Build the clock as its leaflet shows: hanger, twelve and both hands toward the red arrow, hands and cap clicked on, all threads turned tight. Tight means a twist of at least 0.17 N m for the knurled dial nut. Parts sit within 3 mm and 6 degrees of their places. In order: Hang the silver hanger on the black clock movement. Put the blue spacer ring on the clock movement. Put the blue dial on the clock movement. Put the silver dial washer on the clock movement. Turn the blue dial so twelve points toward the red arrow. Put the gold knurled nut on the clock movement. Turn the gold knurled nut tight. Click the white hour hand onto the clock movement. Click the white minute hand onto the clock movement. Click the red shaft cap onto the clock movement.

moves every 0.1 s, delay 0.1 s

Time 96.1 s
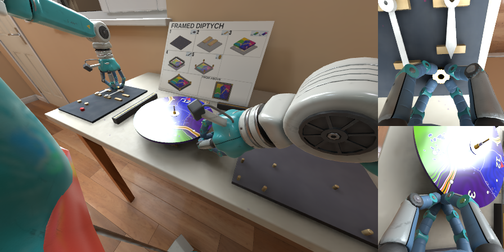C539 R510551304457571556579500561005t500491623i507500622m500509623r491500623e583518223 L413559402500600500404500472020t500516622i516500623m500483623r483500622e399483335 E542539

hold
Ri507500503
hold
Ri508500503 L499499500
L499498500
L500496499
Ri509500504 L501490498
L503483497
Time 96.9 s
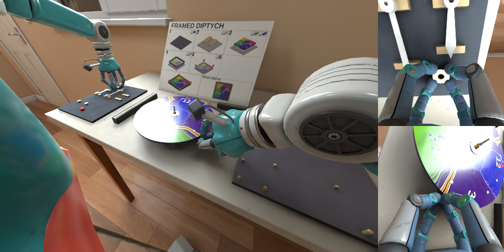C539 R510551304457571556579500561005t500491623i507500622m500509623r491500623e583518223 L413558402500600500404500472020t500516622i516500623m500483623r483500622e399482334 E542539

Ri509500504 L508474493500502500500
L515468486500504500500
R499499500i510500504 L522466479500506500500
L528468473500508500500
Ri510500504 L533472469500510499500
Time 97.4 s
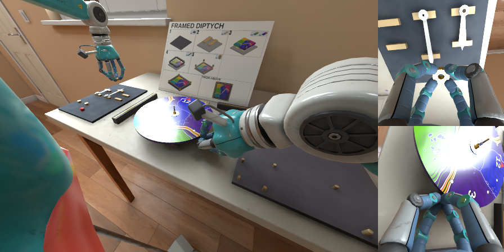C539 R510551304457571556579500561005t500491623i508500623m500509623r491500623e583518223 L419545396500600500403500477020t500516622i516500623m500483623r483500622e393470331 E542539

L535478466499511499500
L537483465499512500500
Ri510500504 L538485465500513500500
L538488464500513499500
L538491464499513500500
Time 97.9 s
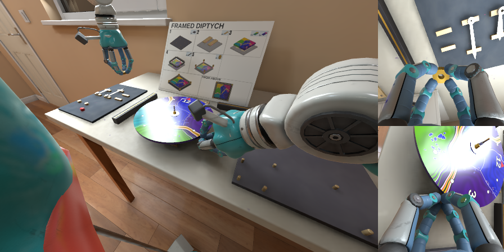C539 R510551304457571556579500561005t500491623i508500623m500509623r491500623e584518223 L439534377500600501400500498020t500516622i516500623m500483623r483500622e390458328 E542539

L538493464499513500500
L539494464500513499500
L539496463500513499500
Ri510500505 L538498463499513500500
R499499500 L538500464499513500500
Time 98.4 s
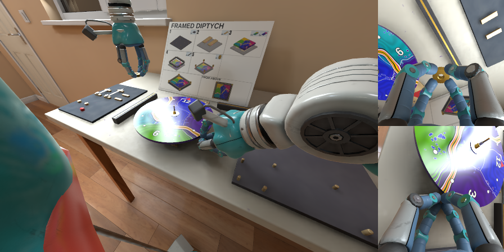C539 R510551304457571556579500561005t500491623i508500623m500509623r491500623e584518223 L460530357500600501403500523020t500516622i516500623m500483623r483500622e393463331 E542539

L539501464500513500500
R498499501i510500504 L539503464500512500500
L537505464499511500500
Ri510500503 L533508468499510499500
R499499500 L527510474500507499500
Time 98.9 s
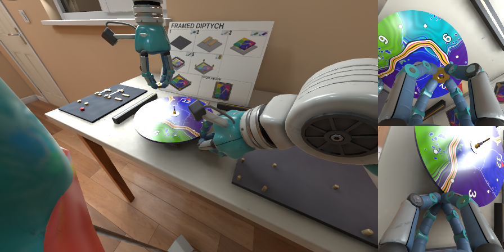C539 R510551304457571556579500561005t500491623i508500624m500509623r491500623e584518223 L481532337500600500411500545020t500516622i516500623m500483623r483500622e409479340 E542539

L517509483500504500500
R498499501 L508506491500502500500
R498499501 L503503496
Ri509500503
hold
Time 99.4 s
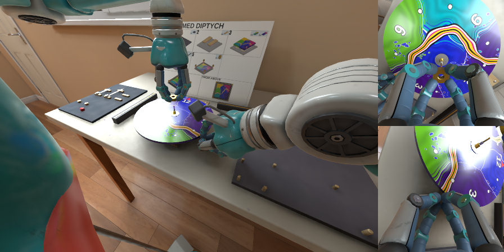C539 R510551304457571556579500561005t500491623i509500623m500509623r491500623e584518223 L490536328500600500415500552020t500516622i516500623m500483623r483500622e419487343 E542539

hold
L499500501
R499498500 L498503501
L498506500
R499499501i508500503 L499508500
L499510500
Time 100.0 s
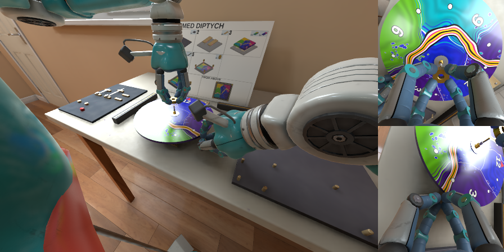C539 R510551304457571556579500561005t500491623i510500623m500509623r491500623e584518223 L490539328500600500415500552020t500516622i516500623m500483623r483500622e418488342 E542539

L499510500
Ri507500503 L499507499
L499504499
L499502500
hold
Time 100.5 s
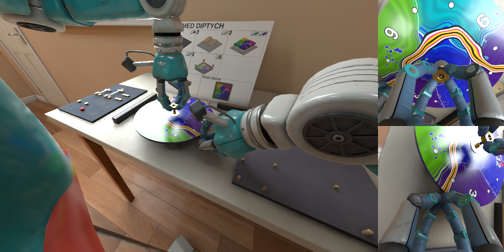C539 R511551304457571556579500561005t500491623i510500623m500509623r491500623e584518223 L490543328500600500415500552020t500516622i516500623m500483623r483500622e418490342 E542539

Ri507500503
hold
Ri506500503
L500499499
L500500499
L500502499
L499503499
L499503500
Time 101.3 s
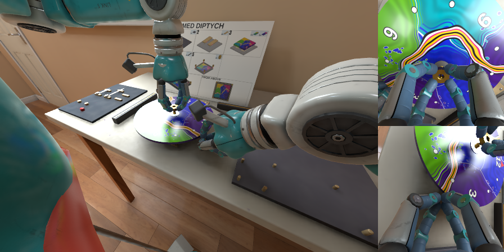C539 R510551304457571556579500561005t500491623i509500624m500509623r491500623e584518223 L490544328500600500415500552020t500516622i516500623m500483623r483500622e418491341 E542539

L500503500t500492497i487500494
L500503500
L499503500
Ri506500502 L499504499
L499504499
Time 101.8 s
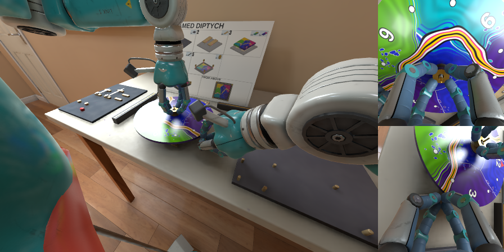C539 R510551304457571556579500561005t500491623i509500624m500509623r491500623e584518223 L490546328500600500415500552020t500516623i516500623m500483623r483500622e418492341 E542539

hold
L499499500
hold
Ri505500502
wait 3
L499499499500514500500t500491495i486500492m500514493r514500493
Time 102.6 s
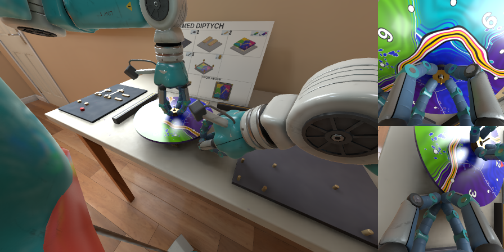C539 R510551304457571556579500561005t500491623i509500623m500509623r491500623e584518223 L490547328500600500415500552020t500516623i516500623m500483623r483500622e418492341 E542539

R498499501 L499499499500529500500t500490495i485500492m500515493r515500493
L499499500500543500500
L499499500499553500500i485500492m500516492r515500492
L499499499499557500500
R499499500i506500503 L500499499500558499500
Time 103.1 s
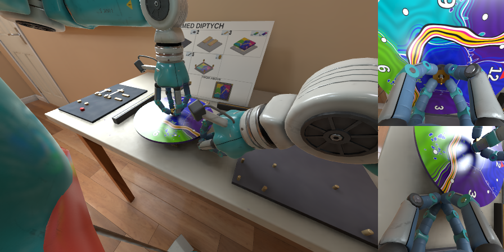C539 R510551304457571556579500561005t500491623i508500623m500509623r491500623e584518223 L490547328500600500470500595019t500516623i516500622m500483622r483500622e418490342 E542539

L499499499500558499500
L499499499500558500500
L500499499499559500500
L499499499499558500500e502490503
L499499499500558499500
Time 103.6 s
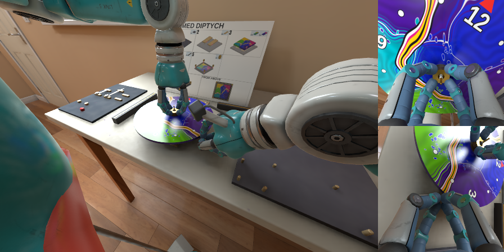C539 R510551304457571556579500561005t500491623i508500623m500509623r491500623e584518223 L490547328499600500571501570019t500516623i516500622m500484622r483500622e419486343 E542539

L499499499500559499500
L499499499499559500500
L499499499499558500500
L499499499500558500500
L499499499500558500500
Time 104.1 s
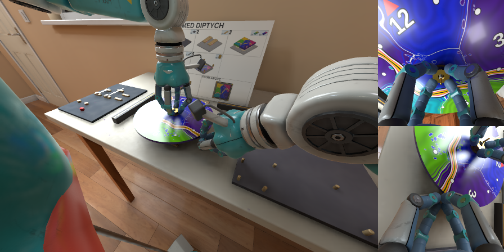C539 R510551304457571556579500561005t500491623i508500623m500509623r491500623e584518223 L490547328500600500595500468019t500516623i516500622m500484622r483500622e420482344 E542539

L499499499500558500500
L499499499499559499500e501492501
L499499499499559500500
L499499499500558500500
Ri507500503 L499500500500558500500
